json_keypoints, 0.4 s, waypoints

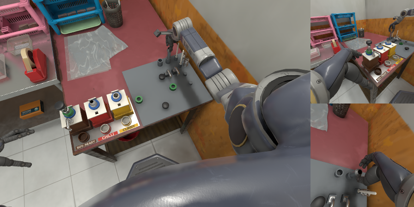R 676 -342 131, 1 1 -100, 97 -25 0, 32, tips 15 24 125, 23 71 126, 7 70 125, -10 40 66, -21 39 60. L 349 373 192, 4 -61 -79, -92 28 -26, 96, tips 15 12 123, 21 -106 124, 4 -106 125, -13 -107 122, -28 -104 102. Base. Head -22 64. Camera 91 -22 763, 40 -16 -90, -37 -93 0
{"right": {"points": [674.9, -343.5, 251.3, 650.5, -335.9, 131.2, 700.6, -349.0, 131.4], "thumb": [15.2, 23.6, 124.6], "index": [23.5, 70.6, 125.5], "middle": [6.6, 70.2, 125.1], "ring": [-9.8, 40.2, 66.0], "little": [-21.4, 39.3, 60.0]}, "left": {"points": [344.9, 446.5, 286.9, 295.8, 389.8, 176.7, 402.8, 356.8, 207.0], "thumb": [15.1, 12.0, 123.1], "index": [21.1, -105.7, 124.2], "middle": [4.0, -106.2, 125.3], "ring": [-12.5, -106.9, 121.5], "little": [-28.1, -104.4, 102.2]}, "base": [0.0, 0.0, 0.000], "head": [-0.377, 1.118]}

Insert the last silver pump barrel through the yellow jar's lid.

{"right": {"points": [675.2, -343.0, 243.4, 658.2, -337.4, 123.4, 693.5, -346.6, 123.5], "thumb": [15.3, 31.2, 124.7], "index": [23.5, 60.8, 125.6], "middle": [6.6, 61.8, 125.2], "little": [-21.2, 39.4, 60.0]}, "left": {"points": [345.1, 446.4, 286.8, 296.0, 389.6, 176.6, 403.0, 356.7, 207.0]}, "base": [0.0, 0.2, 0.000]}
